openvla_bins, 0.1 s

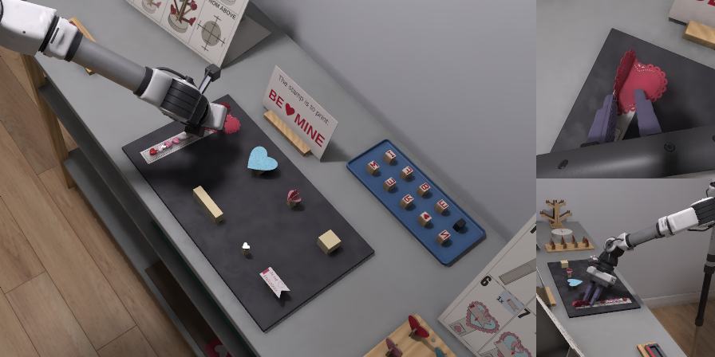R -124 -124 1302, 17 9 98, 96 23 -18, 23. Base. Camera 1040, 9 -56 -82

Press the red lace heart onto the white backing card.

129 128 128 131 120 134 54 128 128 128
